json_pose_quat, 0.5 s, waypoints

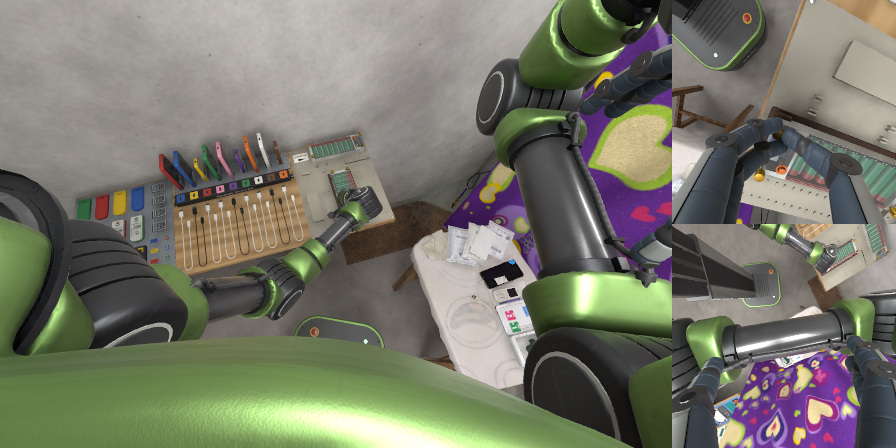R 271 -207 1622, 0 0 -100, 100 0 0, 126, tips 0 -75 146, 12 74 147, -12 74 147. L 527 43 903, 1 2 -100, 73 68 2, 0, tips 0 7 144, 12 -10 146, -12 -2 143. Base. Head 10 66. Camera 94 9 1814, 40 7 -91, 17 -99 0
{"right": {"position": [0.271, -0.207, 1.622], "rotation": [0.001, -0.707, -0.707, 0.001], "gripper": 0.126, "thumb": [0.000, -0.075, 0.146], "index": [0.012, 0.074, 0.147], "middle": [-0.012, 0.074, 0.147]}, "left": {"position": [0.527, 0.043, 0.903], "rotation": [0.000, 0.400, 0.916, 0.012], "gripper": 0.000, "thumb": [0.000, 0.007, 0.144], "index": [0.012, -0.010, 0.146], "middle": [-0.012, -0.002, 0.143]}, "base": [0.000, 0.000, 0.000], "head": [0.170, 1.149]}

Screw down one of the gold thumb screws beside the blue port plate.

{"right": {"position": [0.272, -0.207, 1.622]}, "left": {"position": [0.529, 0.038, 0.902], "rotation": [0.007, 0.720, 0.694, 0.004], "thumb": [0.000, 0.001, 0.142], "index": [0.012, -0.004, 0.144]}, "head": [0.168, 1.147]}
